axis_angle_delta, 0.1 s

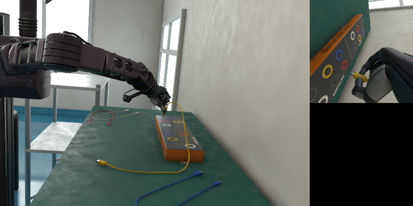R 582 -128 151, 68 -9 -73, 13 99 0, 2, tips 15 28 90, 15 47 92, 5 38 52, -9 36 47, -18 35 42. Base. Camera 451 -1101 376, 8 98 -20, 99 -7 9

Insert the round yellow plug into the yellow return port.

position: 1.9 1.0 -1.6; rotation: -0.08 -0.90 0.42 10.6; gripper: 0.0; thumb: 0.2 1.4 -0.8; index: 0.3 -1.3 -0.9; middle: 0.0 -0.1 0.1; ring: 0.0 0.0 0.0; little: 0.1 -0.1 0.1
base: 0.0 0.0 0.0
